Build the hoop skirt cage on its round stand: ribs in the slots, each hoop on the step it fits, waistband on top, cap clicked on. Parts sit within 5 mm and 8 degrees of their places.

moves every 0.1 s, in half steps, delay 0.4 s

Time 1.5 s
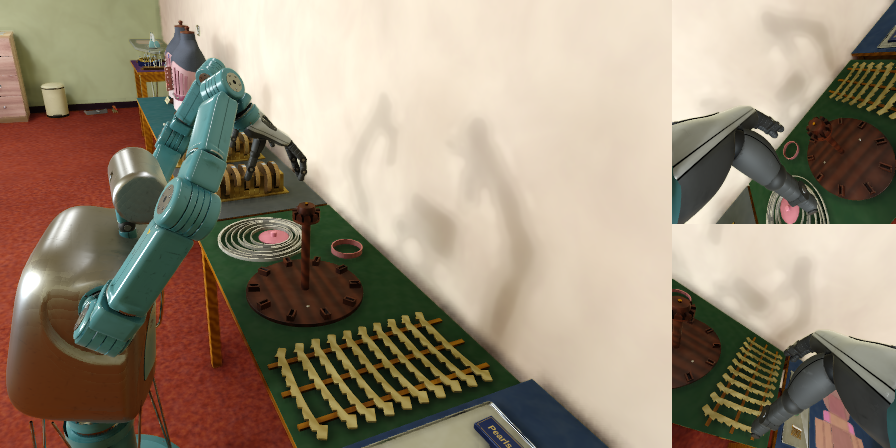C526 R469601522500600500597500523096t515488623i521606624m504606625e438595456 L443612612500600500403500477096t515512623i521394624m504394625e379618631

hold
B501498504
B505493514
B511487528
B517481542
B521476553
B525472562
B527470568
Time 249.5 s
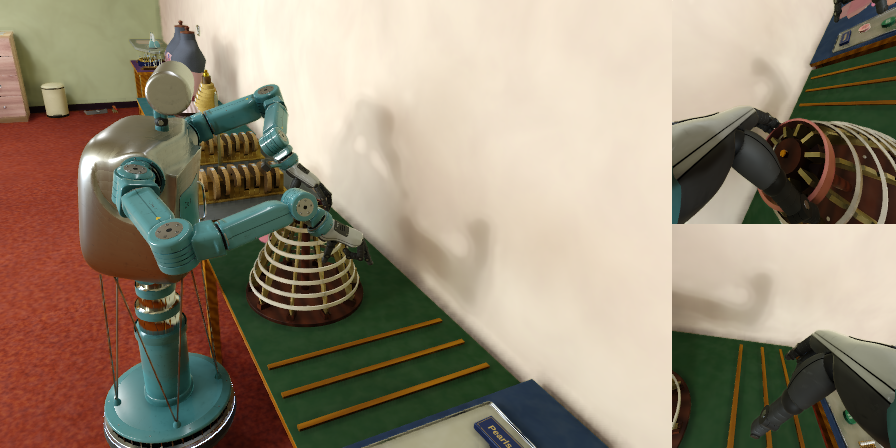C526 R514658527508595531599495489070t515488623i515601625m506543574e422629484 L484660608502600499402502518096t515520618i522389621m504390623e447597685

Lt500500501i500500501m500500501
Lt500501499i500499499m500499499
Lt501502499i500499499m500498499
Lt501502499i500500499m500498498
Lt499502499i500497498m500497498
Lt503508495i500490491m500490493
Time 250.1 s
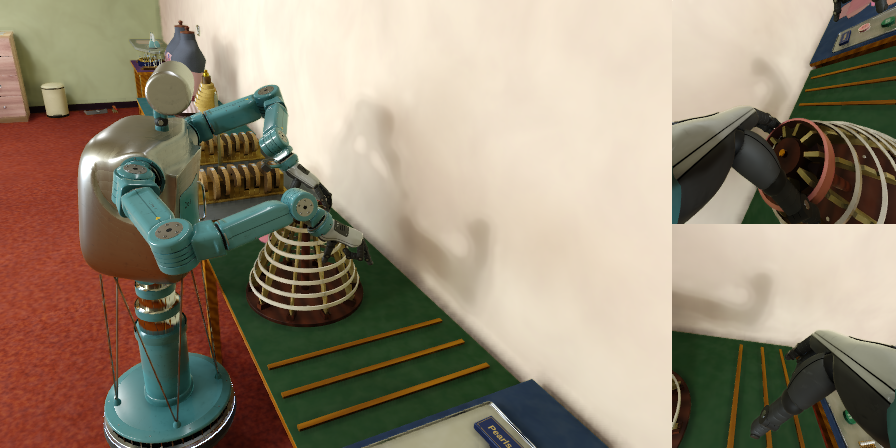C526 R514658527508595531599495489070t515488623i515601625m506543574e422629484 L484660608502600499402502518096t515522618i522386621m504389623e447597685

Lt501510491i500487487m500488492
Lt497506494i500492491
Lt497501498i500496496
Li500500501
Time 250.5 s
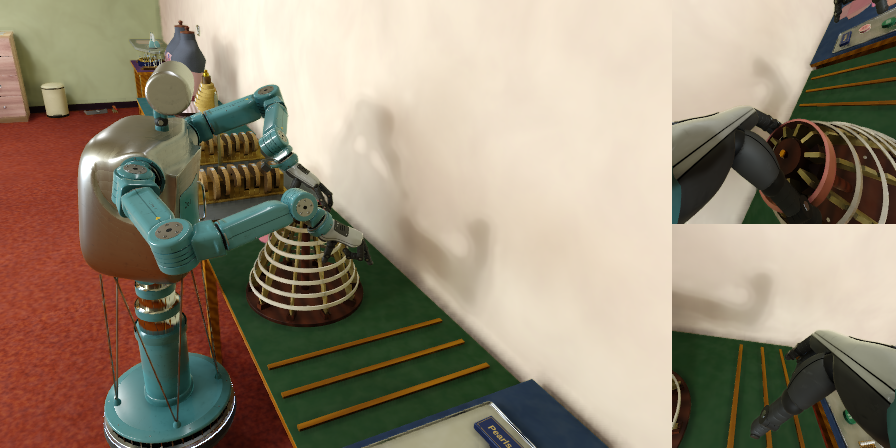C526 R514658527508595531599495489070t515488623i515601625m506543574e422629484 L484660608502600499402502518096t516526616i522384620m504385620e447597685

L500498500
L500496500t501499501
hold
L502490499
L500482500
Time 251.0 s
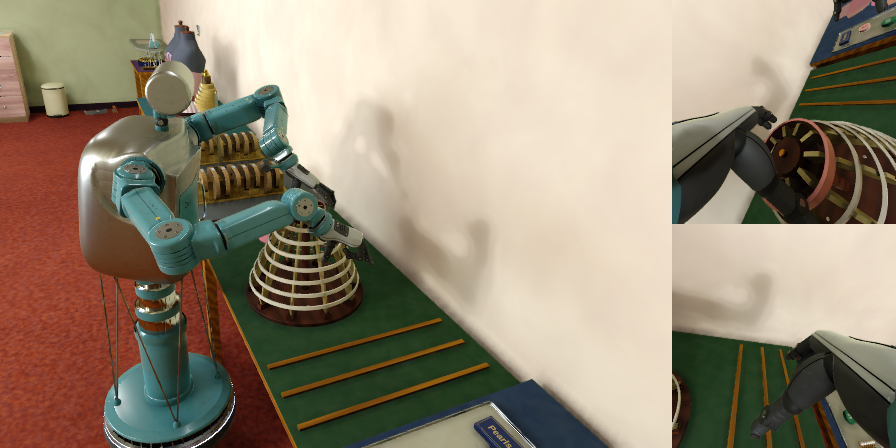C526 R514658527508595531599495489070t515488623i515601625m506543574e422629484 L484660608502600499402502518096t515532611i522376611m504376613e447597685

L499470504t500495503i500504503m500505504
L500458513499500502500t500491506i500510508m500511508
L503450532497502505500t500489507i500511508m500512508
L504448562494506508500i500512508m500512508e468488570
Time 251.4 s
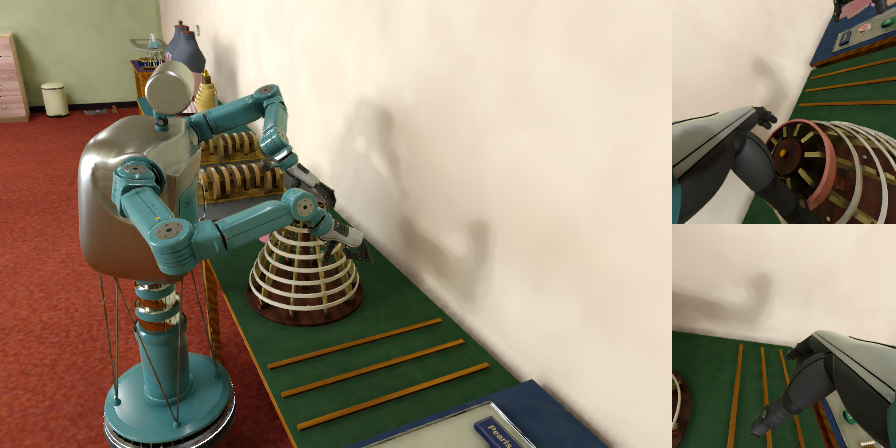C526 R514658527508595531599495489070t515488623i515601625m506543574e422629484 L484658608502600499402502518096t515531612i522376612m504376613e447596685

L500458585492510509500t500495503i500513507m500512505e458498592
L494472600492512509500t500497502i500512505m500512503e449514605
L487494604493512510500t500495503i500513503m500512501e444526602
L480516602492512509500t500493503i500509501m500511500
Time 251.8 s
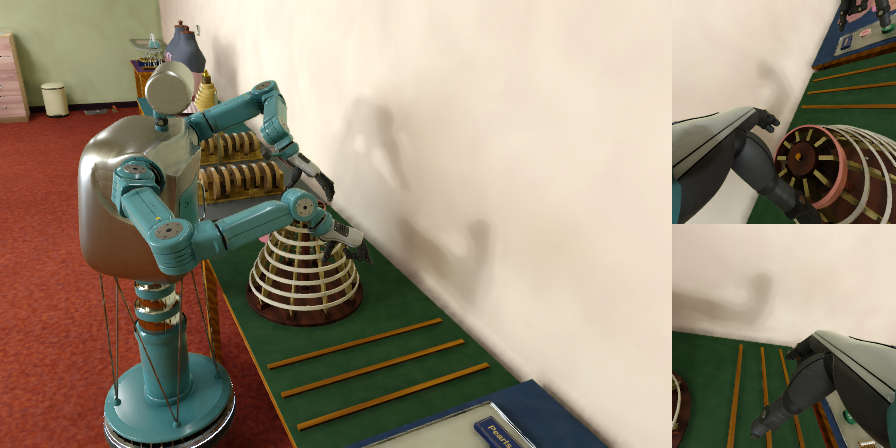C526 R514658527508595531599495489070t515488623i515601625m506543574e422629484 L484649613499600497402500519096t515522618i522386619m504386621e443593693

L472536596493512506500t500489504i500511500m500512500
L466554589497512503500t500487502i500511500m500512500
L464566582499510502500i500511500m500512500
L462574576501510502500t500491500i500511500m500512500
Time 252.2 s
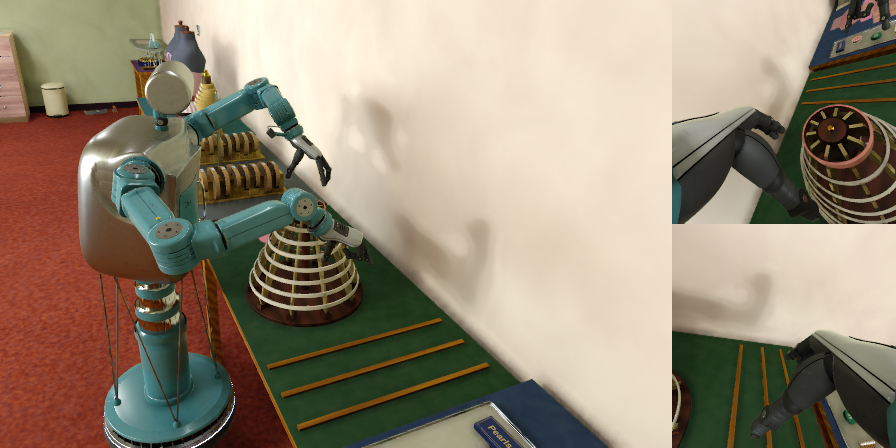C526 R514658527508595531599495489070t515488623i515601625m506543574e422629484 L482645634492599491404495527096t515516621i521402626m504401625e431599715

L461576572502510499500t500490500i500511500m500506500
L462578568501508498500t500488500i500505500m500505500
L461580566503506497500t500488500i500504500m500504500
L461582566503506497500t500489500
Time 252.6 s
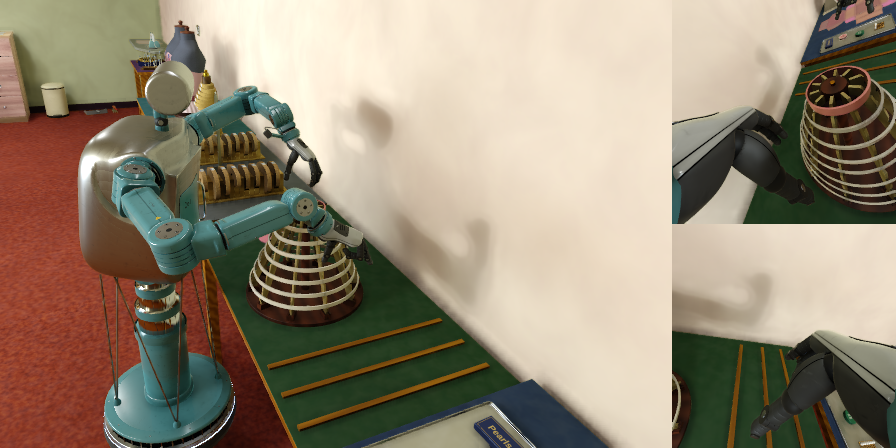C526 R514658527508595531599495489070t515488623i515601625m506543574e422629484 L475657653490599489407494535072t515502624i521415626m504416625e416611730

L461582566503508497500t500498500i500504500
L459580566503508497500t500489499i499509498m500505499
L460580568505506494500t500497500i500500499m499500500
L462580568505504494500t500492500i500502500m500501500
